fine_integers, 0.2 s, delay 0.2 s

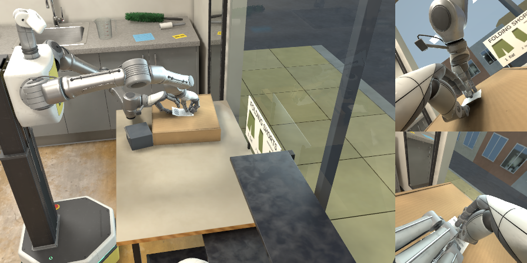R 748 44 92, -4 17 -98, 97 26 1, 4, tips 17 40 134, 24 61 136, 6 60 134, -12 62 131. L 674 51 107, 74 -6 -67, -66 5 -75, 34, tips 14 -23 133, 25 -74 135, 7 -74 135, -11 -81 131. Base. Camera 397 -1647 1139, 19 80 -57, 97 -23 0
74773,4410,9211,-18234,-23851,-1654,409,1683,4029,13439,2447,6122,13554,620,5995,13448,-1151,6201,13123,67415,5100,10701,-16669,18005,-8122,3420,1417,-2334,13325,2490,-7350,13504,707,-7397,13503,-1086,-8115,13117,0,0,0

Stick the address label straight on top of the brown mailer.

74651,4305,8864,-18237,-23824,-1602,855,1669,4040,13438,2502,6073,13505,719,6899,13949,-1159,6175,13146,65276,5417,11185,-16594,18256,-8020,3593,1410,-2322,13445,2472,-7318,13490,703,-7328,13500,-1134,-7655,13124,-15,4,-1
